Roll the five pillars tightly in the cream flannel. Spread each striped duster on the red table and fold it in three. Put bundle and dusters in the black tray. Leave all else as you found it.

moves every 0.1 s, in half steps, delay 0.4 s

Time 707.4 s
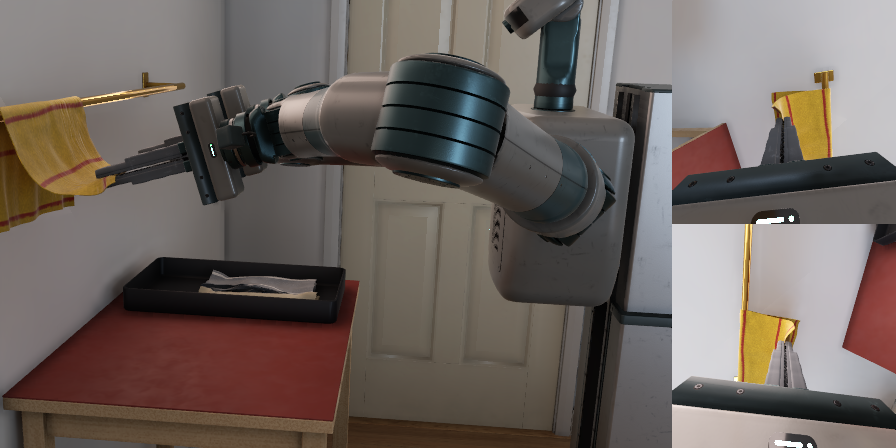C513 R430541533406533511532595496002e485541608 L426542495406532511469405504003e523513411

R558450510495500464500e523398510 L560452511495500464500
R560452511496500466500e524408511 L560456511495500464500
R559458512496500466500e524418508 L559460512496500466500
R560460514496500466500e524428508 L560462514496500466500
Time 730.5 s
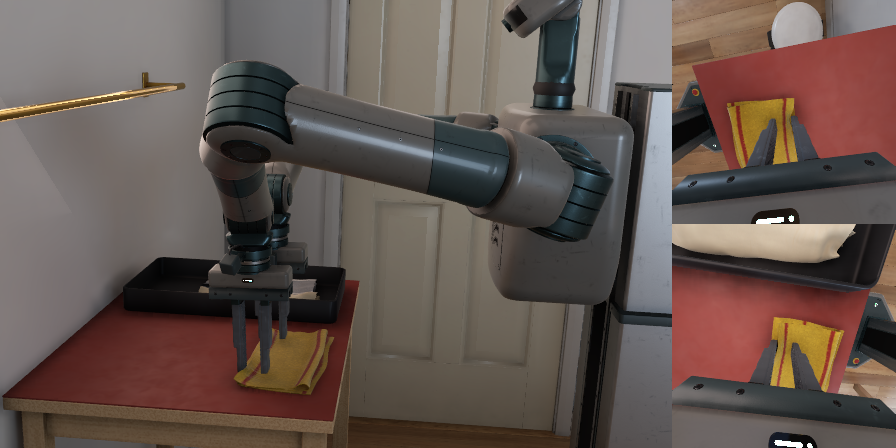C513 R476631580504600500599496489027e493541659 L471630542504600499401504511027e478517471

hold
hold
R500500500501500498500 L502498501498500499500
R499502502500500497500 L502500501500500497500
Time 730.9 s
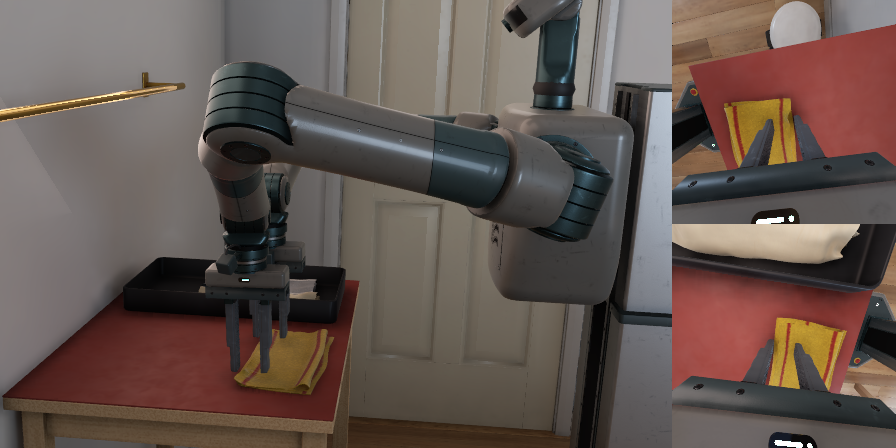C513 R475630580503600499599497489038e494541660 L469630542504600500401504511038e478518471

R497504500499500494500 L500504503499500494500
R496508502498500493500 L499508502499500494500
R497510500499500494500 L500510500499500494500
R500510500 L503510500
hold
L503502500
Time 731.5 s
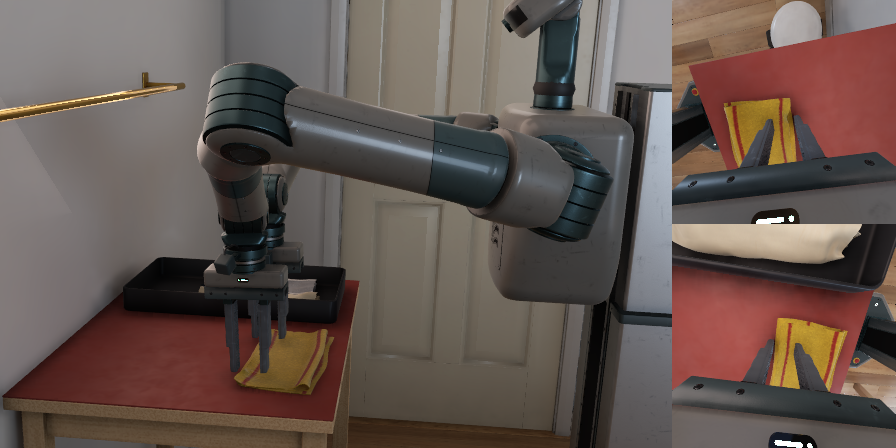C513 R474631580505600499599495489038e493541659 L469631542505600500401505511038e477518471

hold
hold
R502500501 L502500501
R502504501 L502502501
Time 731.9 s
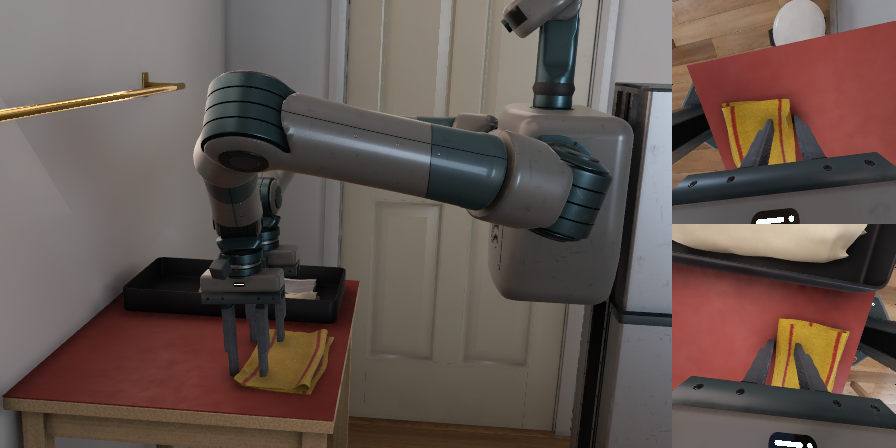C513 R474632580508600499599492489038e493543659 L469632542508600499401508511038e477520471

R503506500 L503504500
R503506500 L503506500
R503506500 L503508500
L503506500
hold
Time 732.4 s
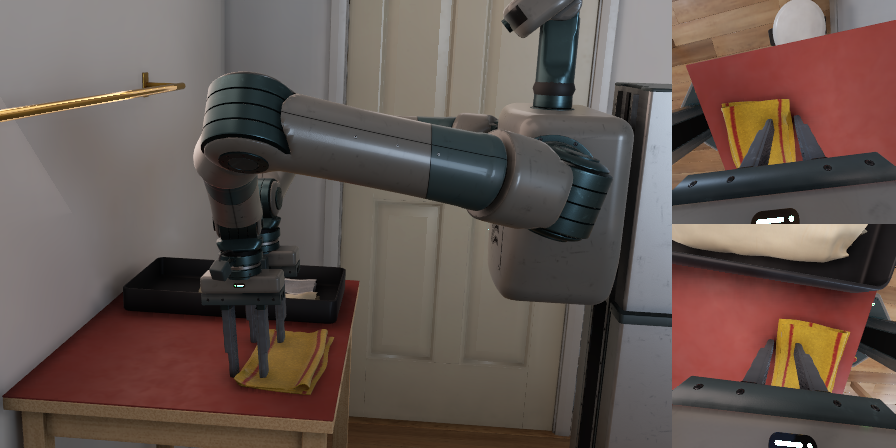C513 R474633580507600499599493489038e493543659 L469633542508600499401508511038e477521471

R503506500500500497500
hold
hold
hold
R503506500500500497496 L503504500500500497496
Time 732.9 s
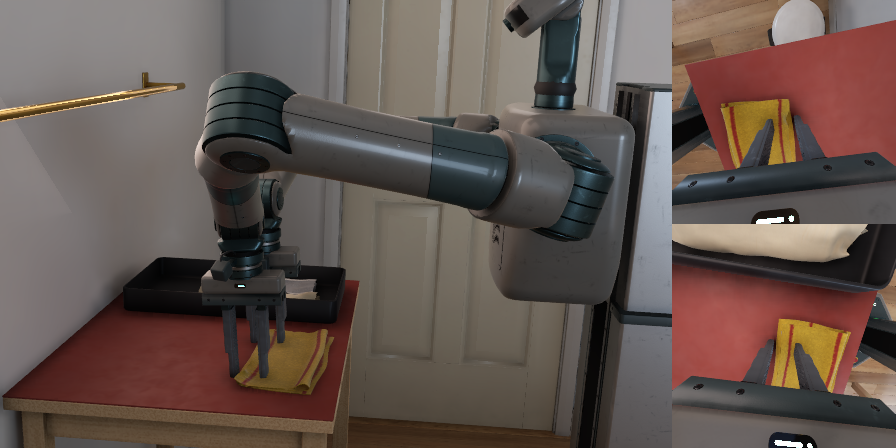C513 R474633580507600499599493489038e493543659 L469633542507600499401507511038e477521472

R506504499 L506504499
R508504499500500500495 L508504499500500497493
L508504499
R511504499500500500495 L511504499498500499494
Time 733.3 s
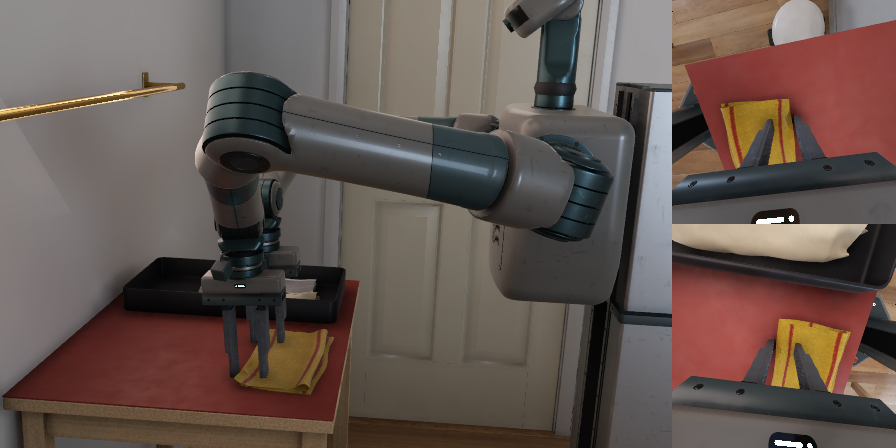C513 R474633580507600499599493489038e493543659 L469633542507600499401507511038e477521472

R511504499500500497500
R510504500500500497496 L511502499500500500496
R510504500 L511504499
R510504500500500500495 L510504497500500500496
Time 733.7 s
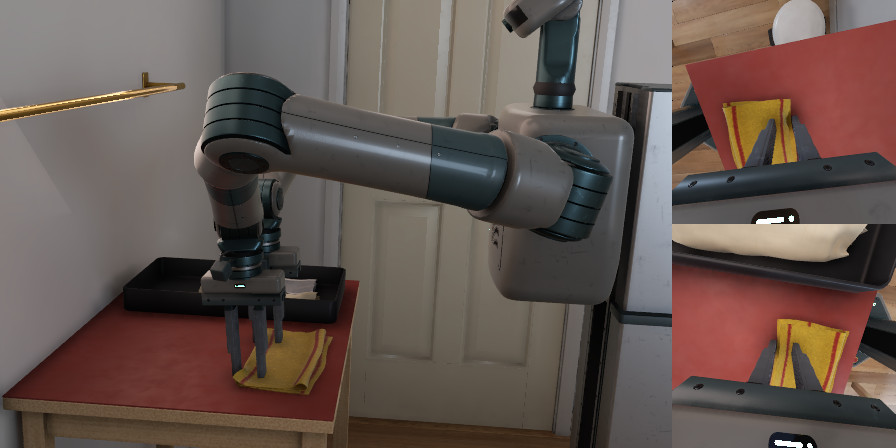C513 R474633580507600499599493488029e493543659 L469633542507600499401507511030e477521471

R510504500
R507504501500500500496 L510504497498500499494
R509504502
R507504501501500498497 L510504497500500500497
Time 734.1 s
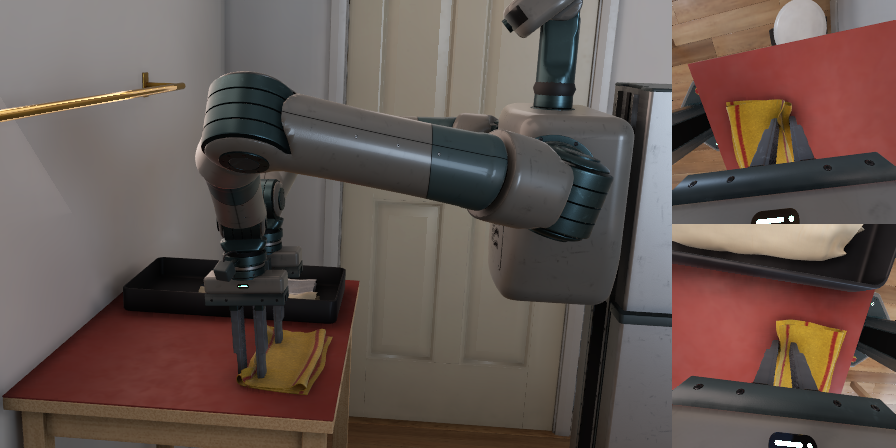C513 R475633580507600499599492489021e493544659 L471633542507600499401507511020e477521471

R510504500
R510506500500500500495 L510504497500500500495
R512504501500500500495 L510504497498500499495
L509504495
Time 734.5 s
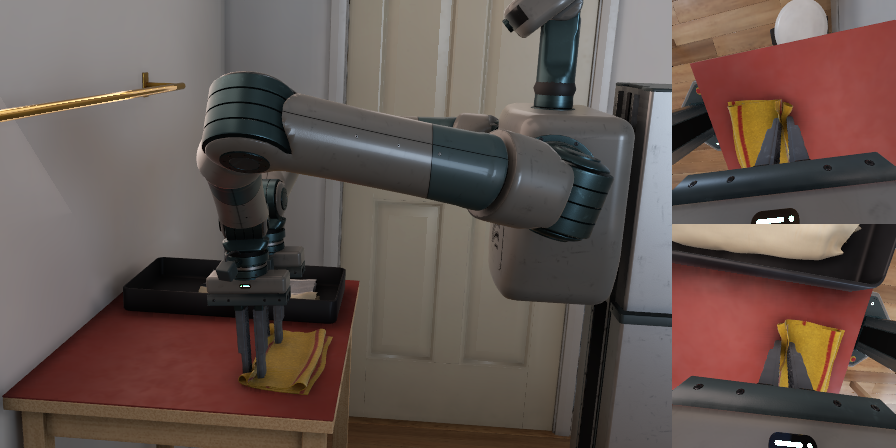C513 R476633580507600499599492489012e493544659 L472633542508600499401508511012e477521471

L508504496
hold
R506504502500500500490
hold
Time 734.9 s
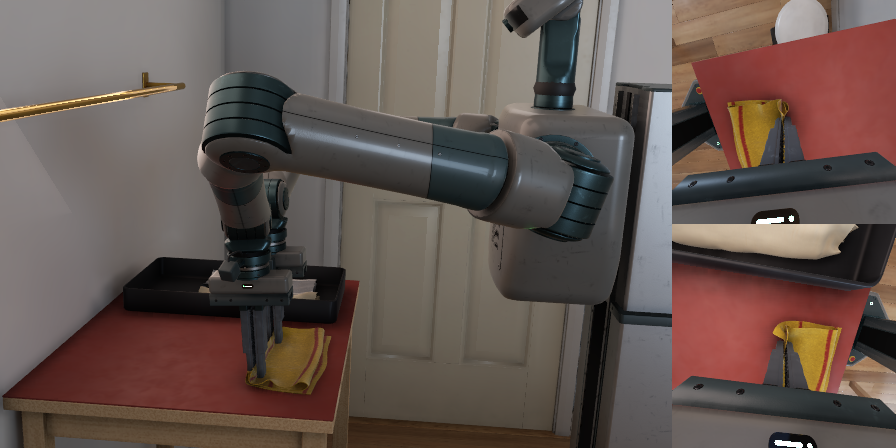C513 R477633579508600499599492489004e494544660 L473633542508600499401508511004e477521471

hold
R503506502
hold
hold
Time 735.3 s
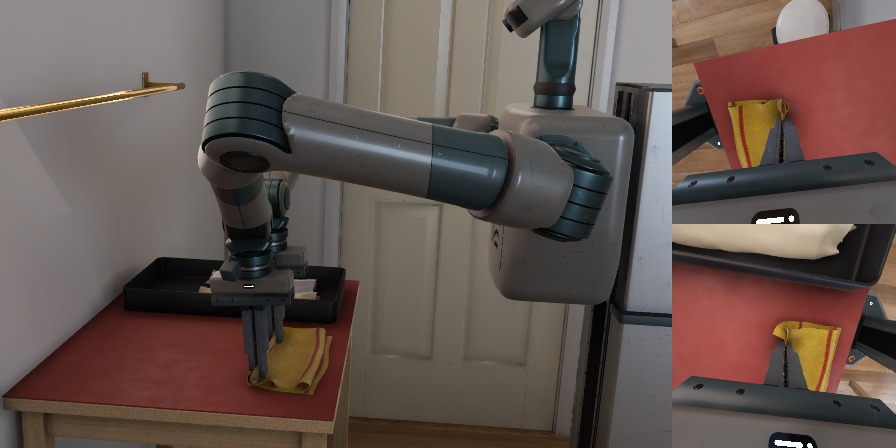C513 R478633579508600499599492489003e494544660 L473633542508600499401508511004e477521471

R504498501 L505496496499500502500
R506488502502500501500 L506488495
R509474502502500504500 L508474496500500503500
R512462501 L511460496501500506500
R513450500501500506500 L512448497
R512442501501500506500 L511442499501500506500
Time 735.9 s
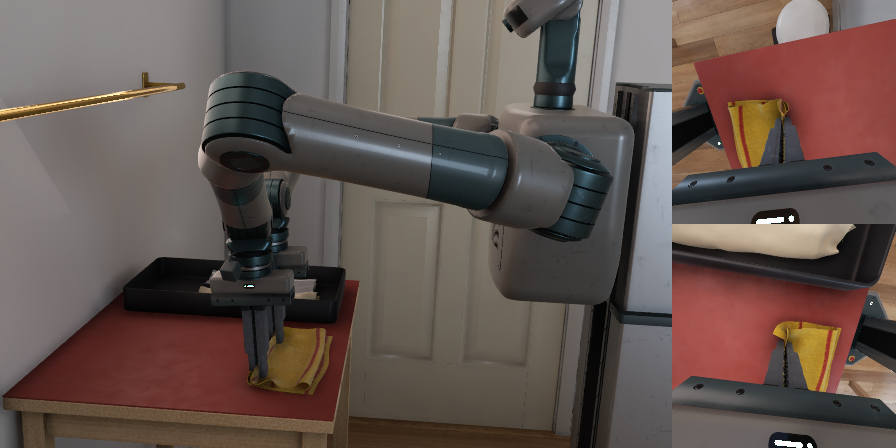C513 R478633579508600498599492489003e494544660 L473633542508600499401508511004e477520471

R510438503502500507500 L508438499499500504500
R509438502 L508438499499500504500e516458495
R506438502502500504500 L507436498499500504500
R503436502 L504436498499500504500
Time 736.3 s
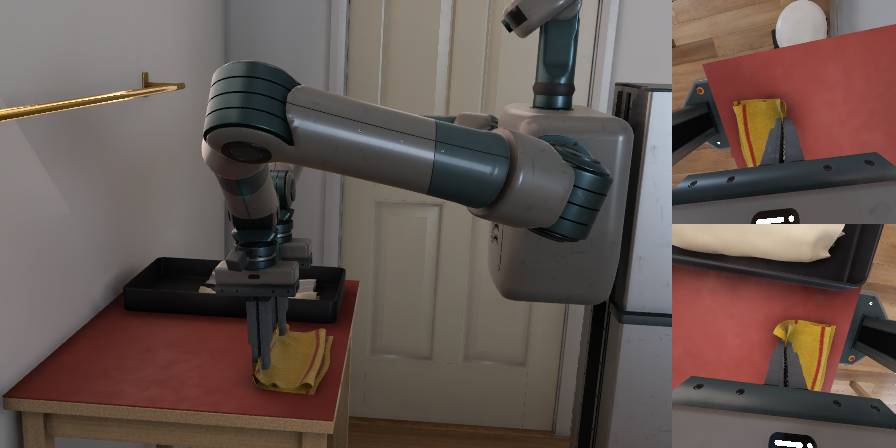C513 R479628579506600499599494489003e494540660 L475628542505600500401505511004e478517469

R499432504500498503500e507454501 L503432500499498504500
R496430505500494503500 L503432502500494503500
R492430507500490503500 L505430504499490502500
R490432510502488501500 L505432506499488502500
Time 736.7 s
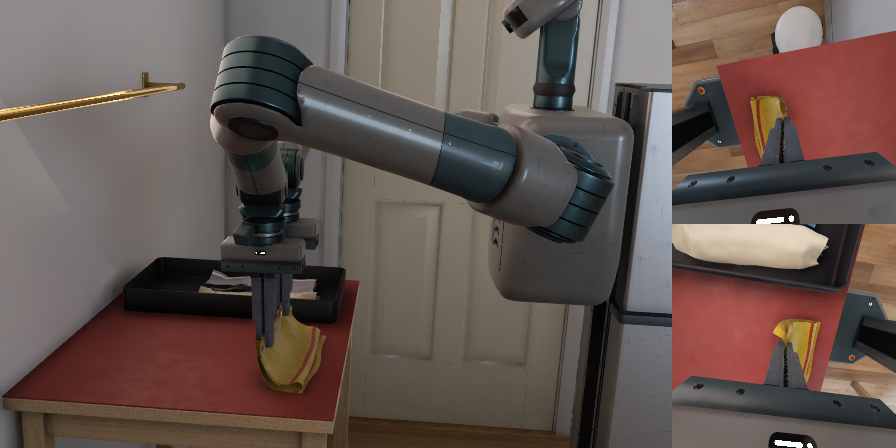C513 R480618579502600499599498489003e495534661 L476618542503600500401503511004e481509467

R486438512502486501500 L505438509499486502500e516462505
R483444515502484501500 L506446512499482502500e515464509
R481452521502480501500 L507452521499480502500e511466519
R476458527500476500500 L509456527500476500500e508470526
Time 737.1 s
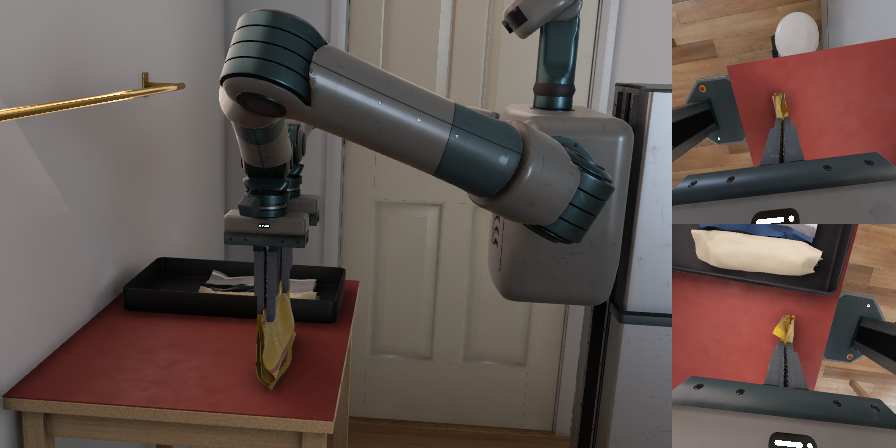C513 R479607580501600499600499491003e496526662 L476607542501600500400501509004e485503466

R472462536500470500500 L511462539500470500500
R466464544500466500500 L512466547500466500500
R465470549500462503500 L513470555500462500500
R462476552502460501500 L513474561500460500500
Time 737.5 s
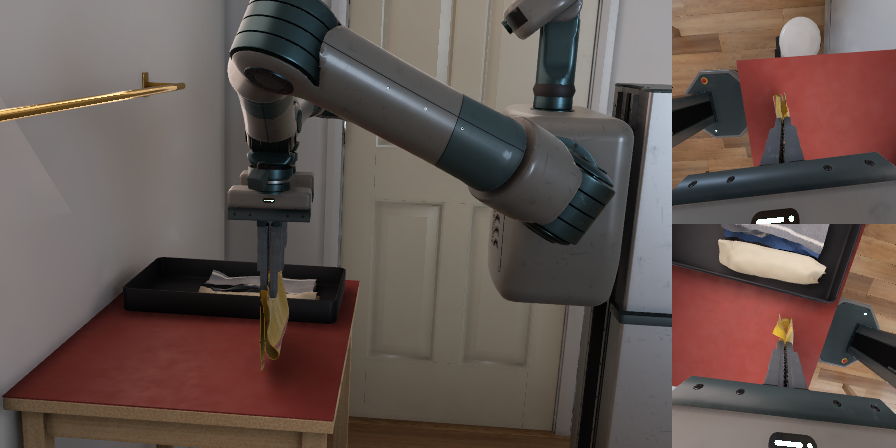C513 R477597582500600500600500500003e498521664 L477597544500600500400500500004e487496467

R462482552502460501500 L514480564500460500500
R460486548500458500500 L514486567500458500500e498478574
R460490548500456500500 L512492570500456500500e500480578
R458492548500454500500 L514494574500454500500e502480582
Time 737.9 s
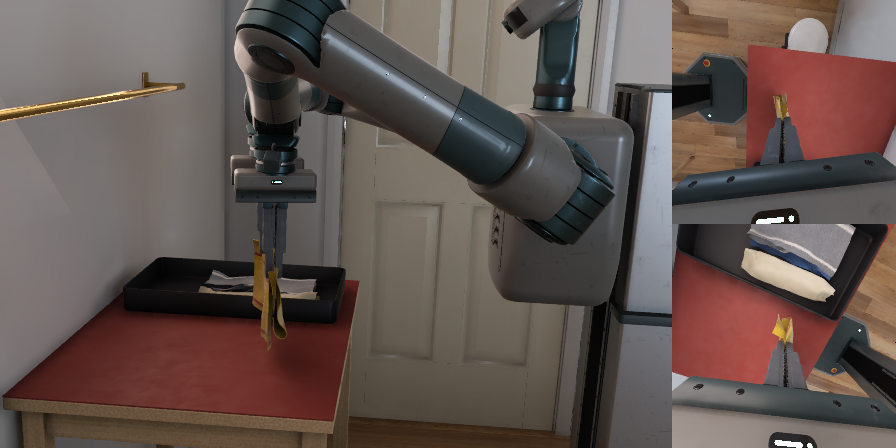C513 R471591588500600500598500518003e501520668 L478591551500600500402500481004e488491473

R456492547500452503500 L513494578500452500500e503486588
R456492547500450503500 L512492583500450500500e504486589
R457494545500450503500 L510494589500450500500e506490593
R457494545502450501500 L509496590500450500500e508494595
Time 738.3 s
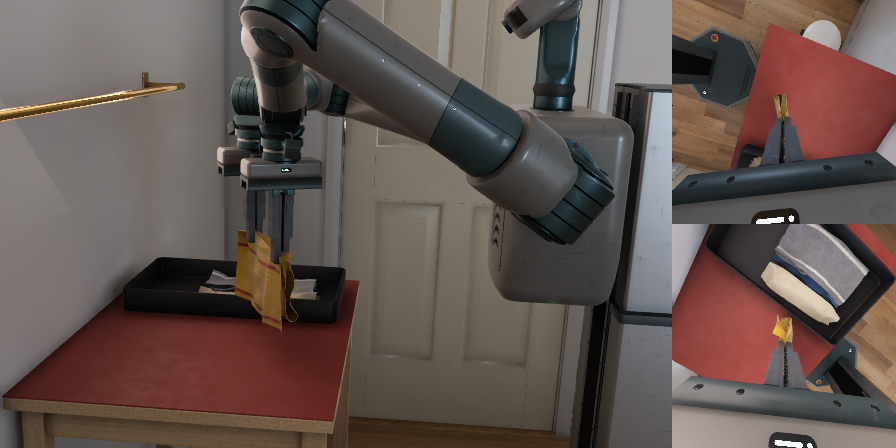C513 R464589598501600500590499544003e503522673 L480589564500600500410500456004e489486488

R460496542502450501500 L507498592502450501500e509498596
R463496542502452501500 L505498592502452501500e511502594
R467496540500454500500 L502498592502454501500e512506593
R469498540500456500500 L500498591503454500500e511510590
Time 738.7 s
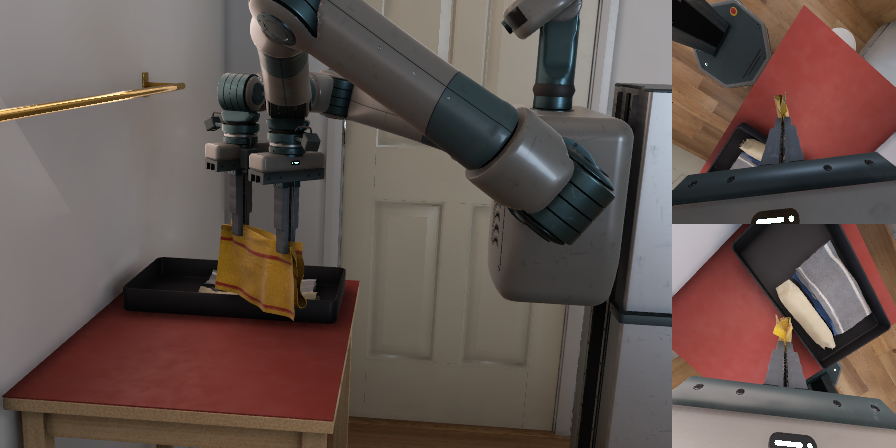C513 R456588606500600500574500568003e505524676 L482588578500600499426499432004e490483504

R472500539500456500500 L499500590503456500500e513516588
R473502538500458503500 L499502590503458500500e514520587
R476504537500460503500 L497506589502460501500e508532585
R479506537500460503500 L497506586502462501500e498546577
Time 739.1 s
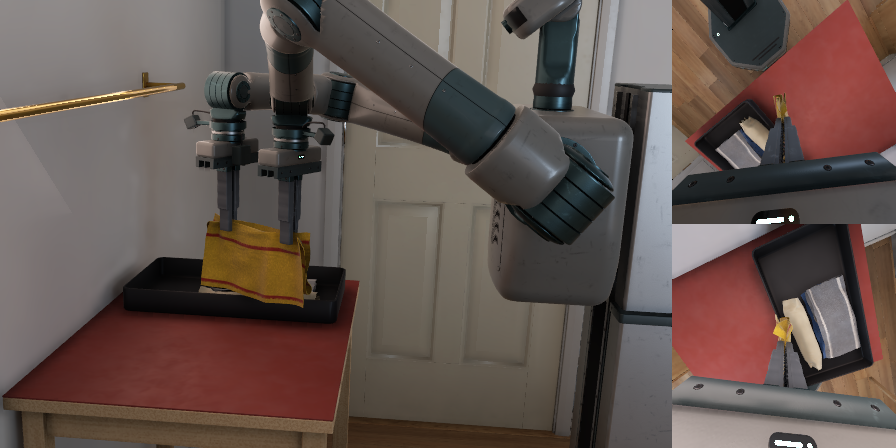C513 R451588612501600500555500583003e505525677 L482588591500600499445499417004e492483515

R481506534500464500500 L496508580502464501500e495550569
R484506531500468500500 L495508575502468501500e493554561
R489504524502474501500 L496508560502474501500e494548551
R494504518502480501500 L497506546502480501500e493542538
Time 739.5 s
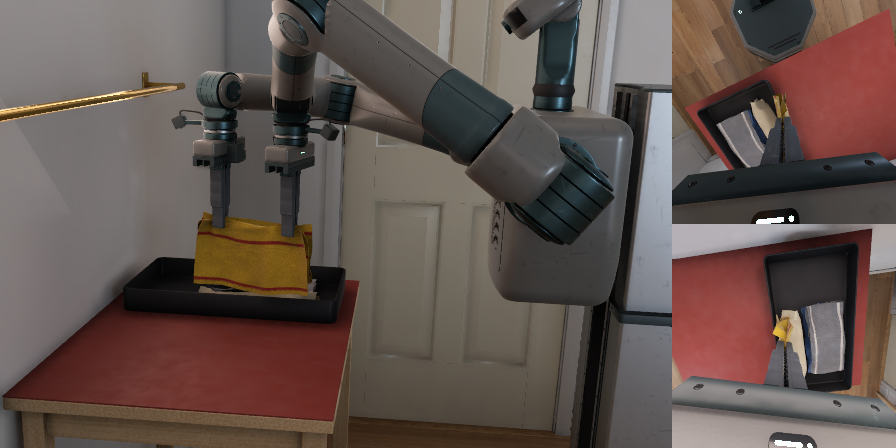C513 R445588620500600500531500595003e506527679 L481588608500600499469499405004e495487533

R497502510 L499502527
hold
R500498500500498500500
hold
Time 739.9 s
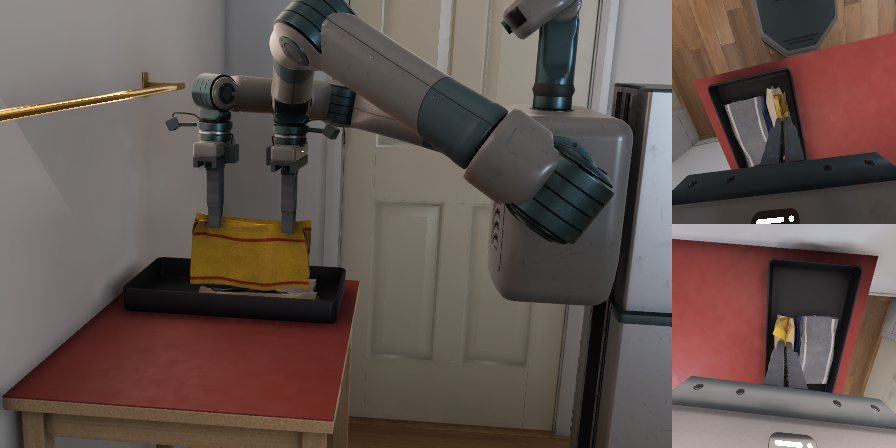C513 R443590625500600500515500599003e507528680 L480590619500600499485499401004e494492540

hold
hold
hold
hold
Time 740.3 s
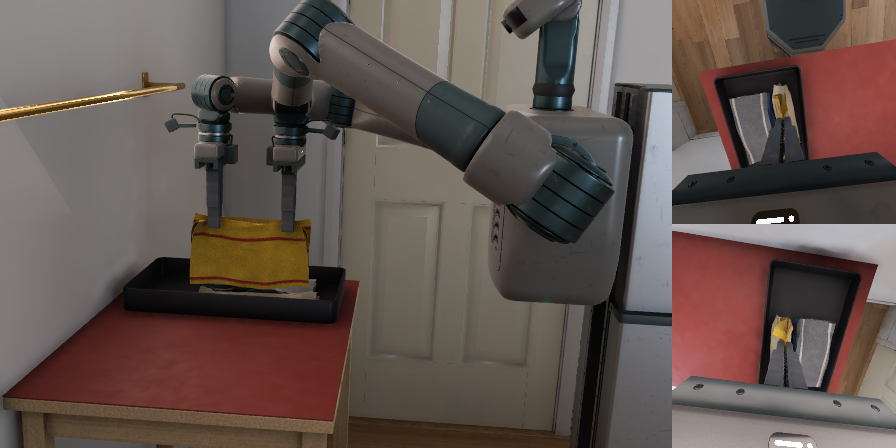C513 R442590626500600500510500599003e507529681 L480590622499600500490500400004e494495543

R502496494
L502498494
hold
hold
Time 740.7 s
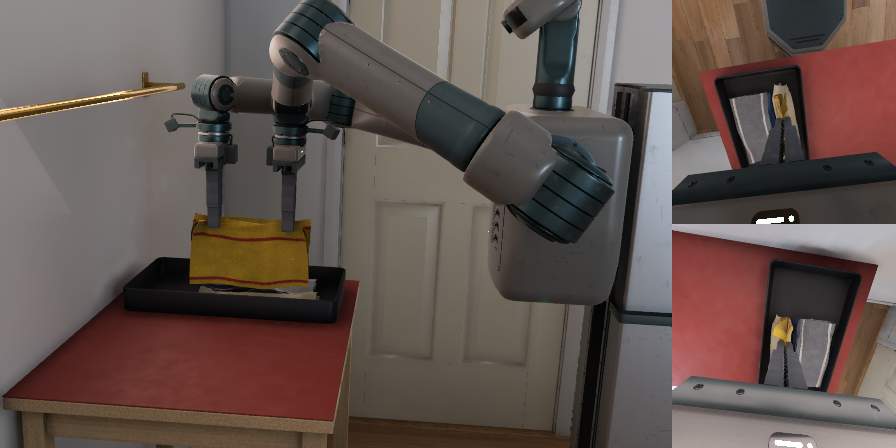C513 R442590626500600500510500600003e507529681 L480590622499600500490500400004e494495543

hold
hold
hold
B500496500
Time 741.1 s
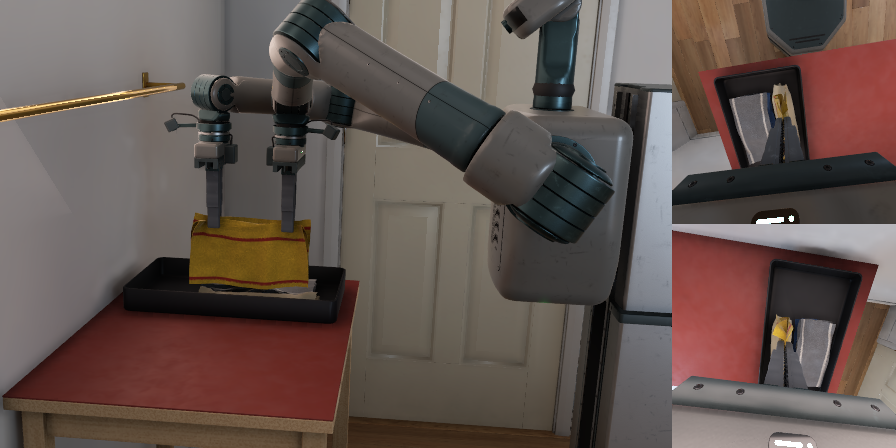C513 R442590626500600500510500599003e507529681 L480590622499600500490500400004e494495542

B500484500
L503498502 B500470500
B500457501
L504500511498500499500 B500450500
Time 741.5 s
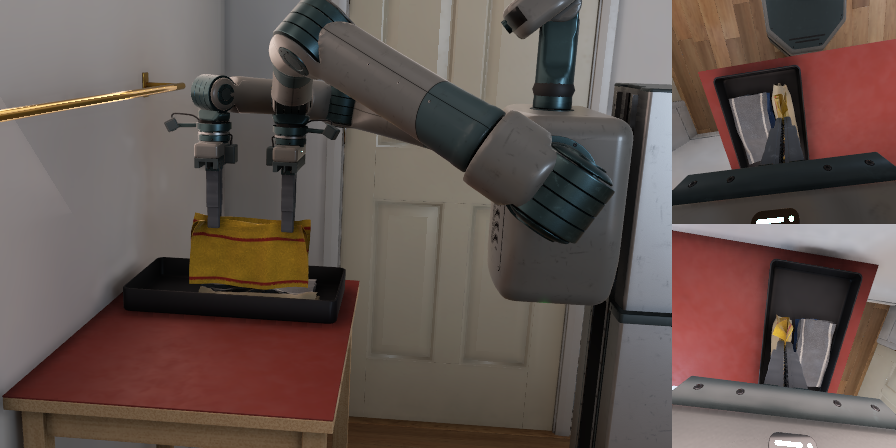C513 R442590626500600500510500600003e507529681 L480590622499600500490500400004e494495542

B500447500
L502498497 B500450500
B500458501
B500470501
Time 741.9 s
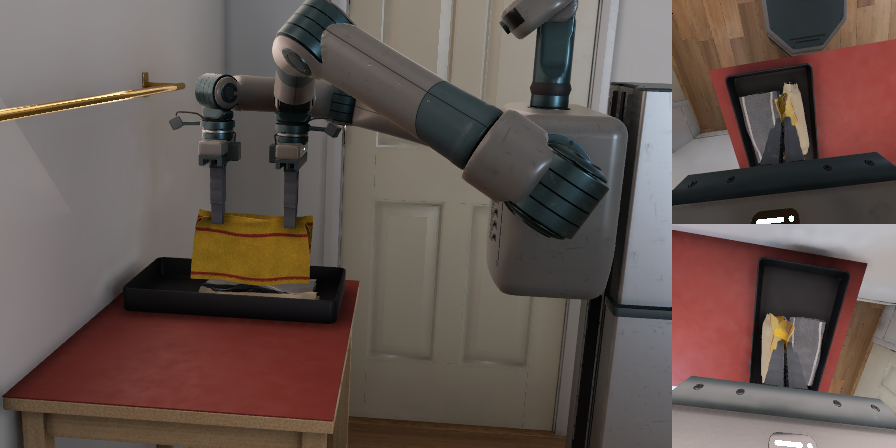C513 R443590636500600500510500600003e508529692 L481590633500600500490500400004e495495554

B500485500
hold
hold
hold
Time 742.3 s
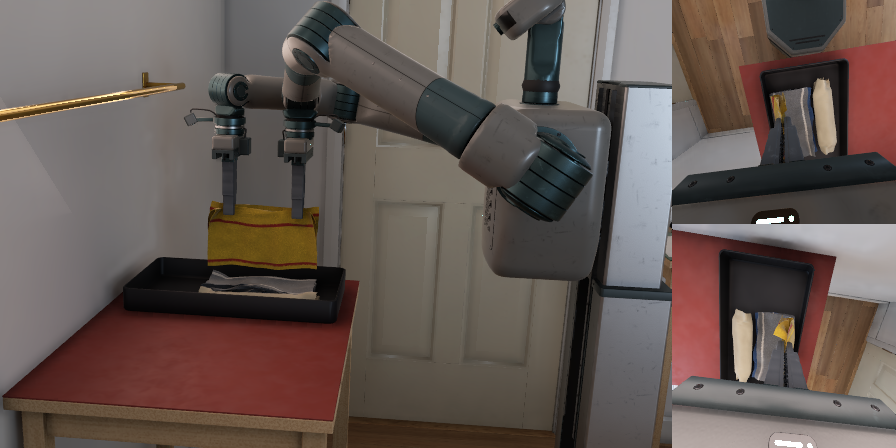C513 R446590659500600499510501600003e511529713 L484590656500600499490499400004e498495575

hold
hold
hold
hold
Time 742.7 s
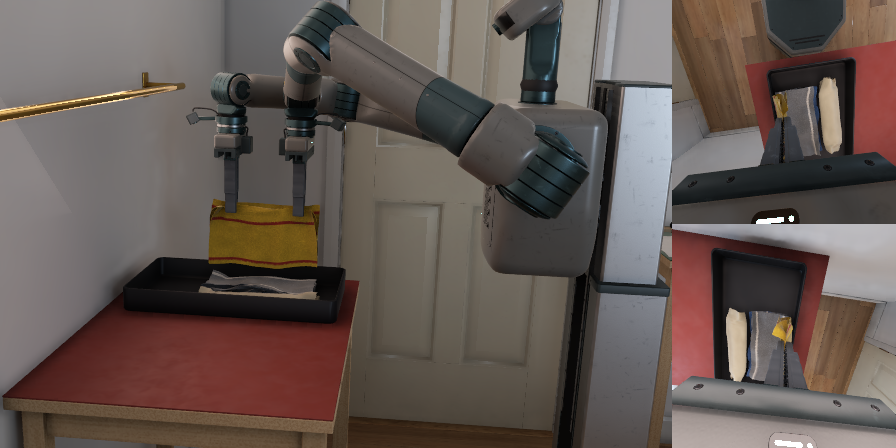C513 R446590661500600500510500600003e511529716 L484590657500600500490500400004e498495578

hold
R502498497 L502498497
hold
hold
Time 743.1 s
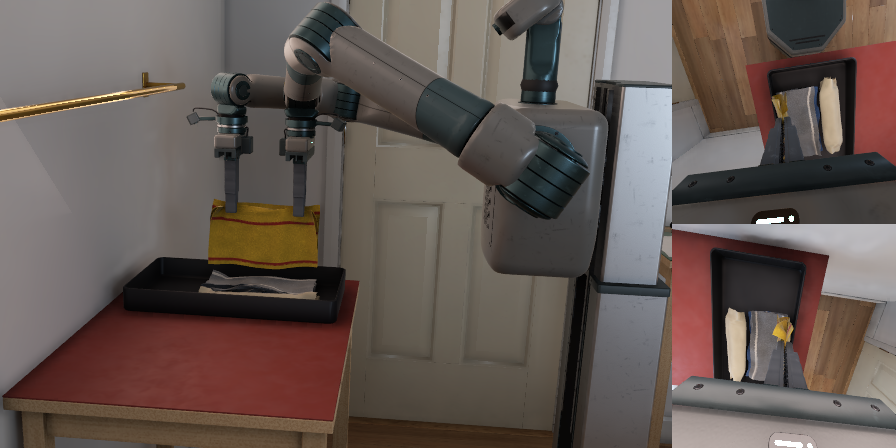C513 R446590663500600500510500600003e511529717 L484590659500600500490500400004e498495579

hold
hold
hold
hold
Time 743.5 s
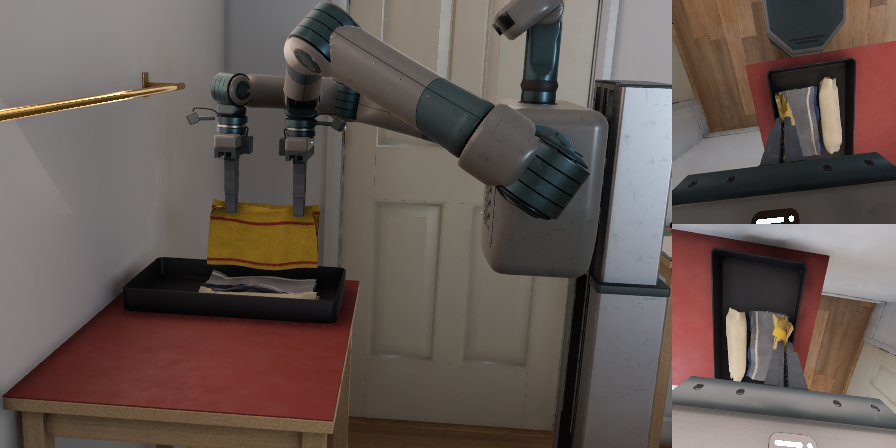C513 R446590662500600500510500600003e511529717 L484590659500600500490500400004e498495579

hold
hold
hold
hold
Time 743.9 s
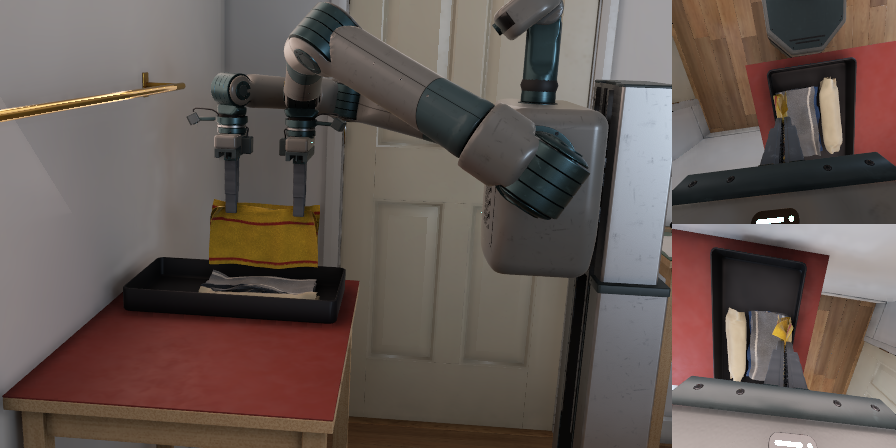C513 R447590662500600500510500600003e511529717 L484590659500600500490500400004e498495579

hold
hold
hold
hold
